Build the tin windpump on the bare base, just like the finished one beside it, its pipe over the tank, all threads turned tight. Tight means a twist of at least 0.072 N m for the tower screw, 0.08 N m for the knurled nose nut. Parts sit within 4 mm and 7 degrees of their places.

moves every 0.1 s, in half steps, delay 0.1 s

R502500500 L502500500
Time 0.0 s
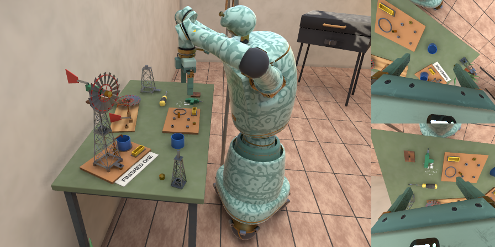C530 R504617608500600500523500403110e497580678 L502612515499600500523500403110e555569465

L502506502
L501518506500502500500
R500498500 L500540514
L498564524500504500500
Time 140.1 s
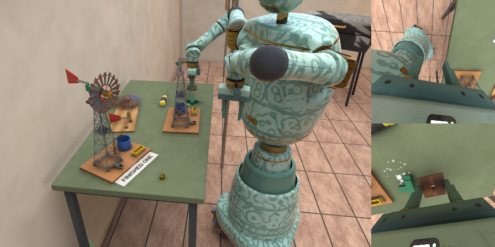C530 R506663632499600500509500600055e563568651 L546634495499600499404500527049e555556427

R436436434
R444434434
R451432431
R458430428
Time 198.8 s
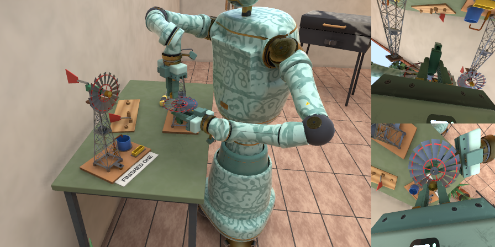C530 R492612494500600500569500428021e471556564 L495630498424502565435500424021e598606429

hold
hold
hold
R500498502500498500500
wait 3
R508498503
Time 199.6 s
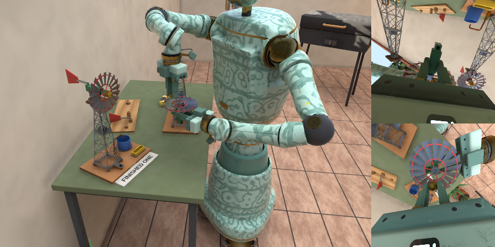C530 R492611494500600500570500429021e471556564 L495630498424502565435500424021e598606429

R513500506
R521502510
R526506513
R526506513
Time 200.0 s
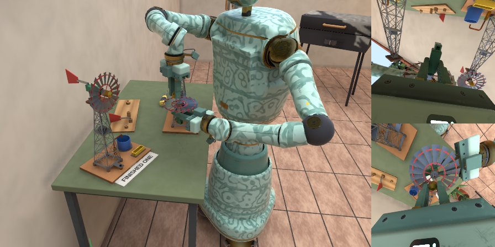C530 R495612496500600500570500429021e470556564 L495630498424502565435500424021e598606429

R521508510
R511506506
R506504503
hold
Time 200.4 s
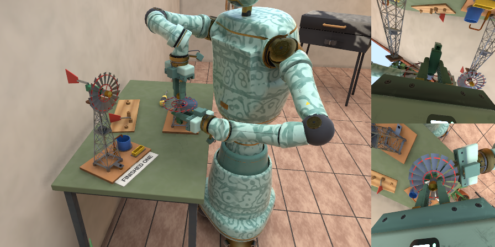C530 R498614497500600500570500428021e470557564 L495630498424502565435500424021e598606429

R502500500
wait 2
R500502500
R498504502
R498504500
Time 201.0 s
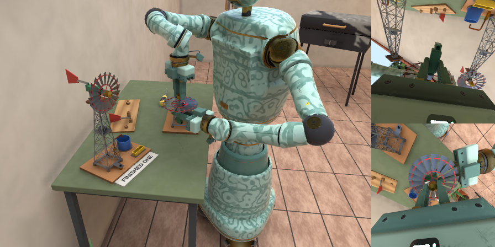C530 R498614497500600500570500429021e470557564 L495630498424502565435500424021e598606429

R498504500
R500506500
R500508500
R500508502
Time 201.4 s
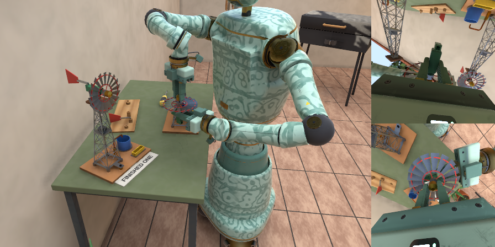C530 R498615497500600500570500429021e470558564 L495630498424502565435500424021e598606429

R502508502
R502504502
hold
hold
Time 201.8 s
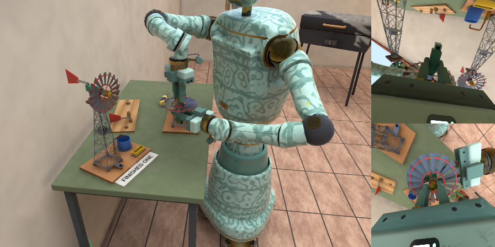C530 R498617497500600500570500429021e470559564 L495630498424502565435500424021e598606429

R500500502500550500500
R500500502500600500500
R502500502500620500500
R502500502500620500500e494528501
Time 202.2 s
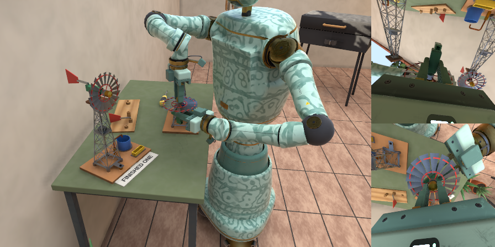C530 R498617497501600500521500402021e469561564 L494630498424502565435500424021e598606429

R502500502498622500500
R500500502498622500500
R502500502500622500500
R502500500500622500500
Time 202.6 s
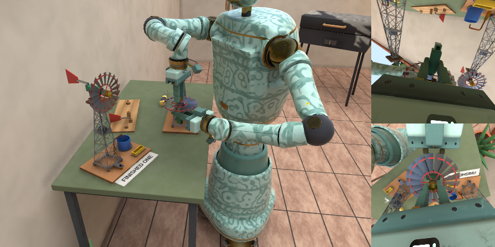C530 R498617497501600500437500422021e468566564 L494630498424502565435500424021e598606429

R502500500500622502500e501530494
R500502500500622502500
R502502502498622502500
R502500502498622502500
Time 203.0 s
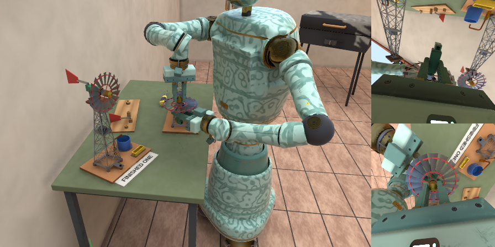C530 R498617497500600499400500499021e468572563 L495630498424502565435500424021e598606429

R502500502500622500500
R500502500500620500500e506532491
R500502500500620502500e503524496
R502502502500622502500
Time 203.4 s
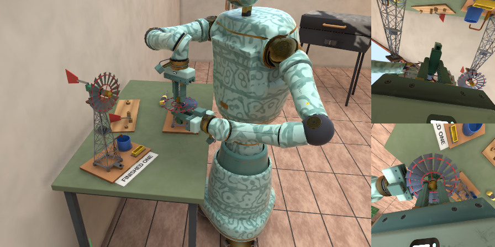C530 R498617497500600499436501577021e469577562 L494630498424502565435500424021e598606429

R502500502500622502500e503502496
R502500502500622500500e500494498
R500500502500622500500e500494500
R500500502500622500500e500496500
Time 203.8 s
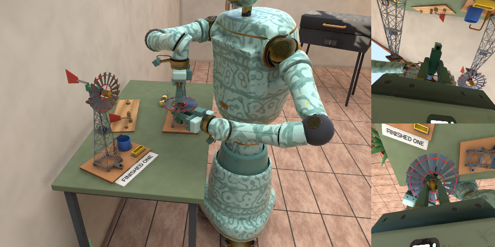C530 R498617497500600500519500598021e469578562 L495630498424502565435500424021e597606429

R500500502500622500500
R502500502500614500500e500500498
R502500500500572500500
R502500500500528502500
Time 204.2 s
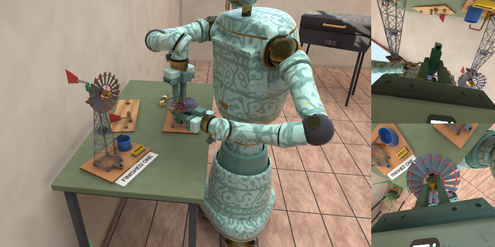C530 R498617497500600500581500559021e469578562 L494630498424502565435500424021e597606429

R502500502
R502500502500500500500
R500500502500498500510
R500500502500498500508
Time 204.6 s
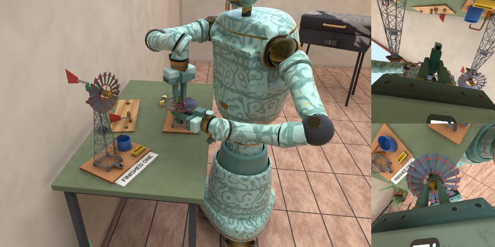C530 R498617497500600500582500557023e469578562 L495630498424502565435500424021e598606429

hold
hold
R502500500500492500500
R502500500500450500500
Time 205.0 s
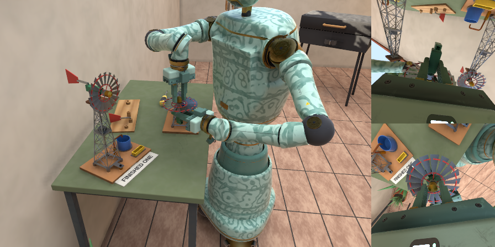C530 R498617497500600500581500559029e469578562 L495630498424502565435500424021e598606429

R500498500500406500500
R500496502500382500500
R500498502500378500500
R500498500500378500500
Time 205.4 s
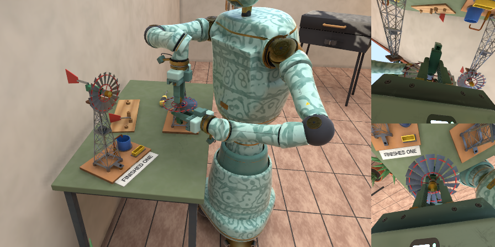C530 R498617497500600500517500599029e468572563 L495630498424502565435500424021e598606429

R500498500500378500500
R500498500500378500500e502476500
R500498502502378500500
R500498502502378500500
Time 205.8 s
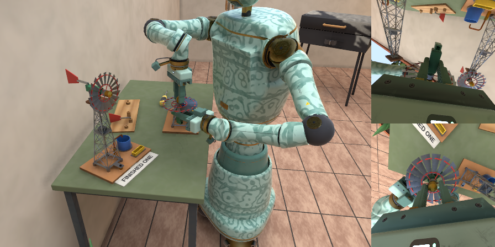C530 R498617497500600500434500575029e469566564 L495630498424502565435500424021e598606429

R502498500500378500500
R502498500500378498500e502484502
R500498500500378500500
R500498500500378500500
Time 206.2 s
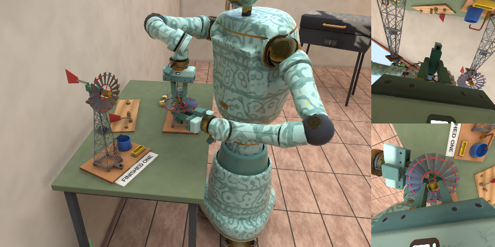C530 R498617497500600500400500496029e469561564 L495630498424502565435500424021e598606429

R502498502500378500500
R502498500500378500500
R500500500500378500500
R500498500502378500500e502490502
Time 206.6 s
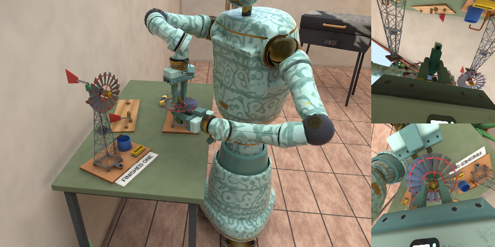C530 R498617497500600499440499420029e470557564 L495630498424502565435500424021e598606429

R500498502502378500500
R500498500502378500500
R502498500500378500500
R502498500500378500500
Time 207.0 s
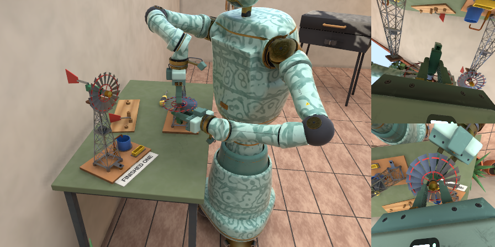C530 R498617497500600500525500403029e471554564 L495630498424502565435500424021e598606429

R502498502500386500471
R500500502500426500500
hold
R500498500502496500500
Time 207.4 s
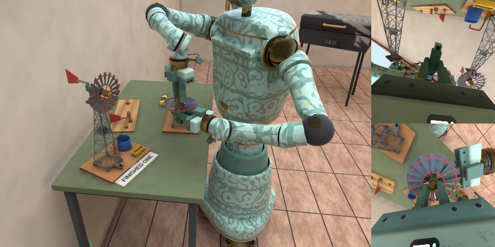C530 R498617497500600499572499430021e471553565 L495630498424502565435500424021e598607429

R500498500502508500500
R502500500500550500500
R502500502500594500500
R502500502500618500500e494518501
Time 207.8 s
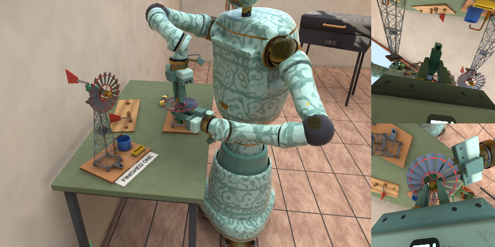C530 R498617497500600500544500410021e471553564 L495630498424502565435500424021e598607429

R500500502500622500500
R500500502500622500500
R500500502498622500500
R502500500498622502500
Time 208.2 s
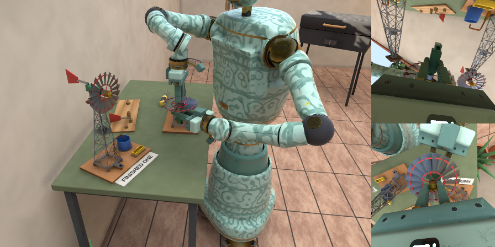C530 R498617497501600500458500409021e470557565 L494630498424502565435500424021e598606429

R502500500500622502500
R502500500500624500500
R500500502498624500500e494522501
R500500502498622502500
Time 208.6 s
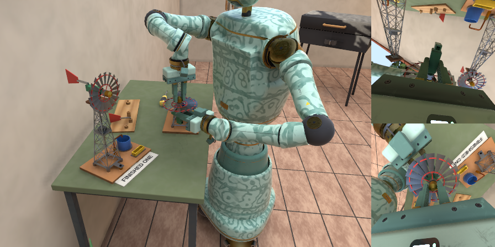C530 R498617497500600500403500476021e469560564 L495630498424502565435500424021e598606429

R500500502500622502500
R502500500500622500500
R502500500500622500500e496528499
R500500502500622502500
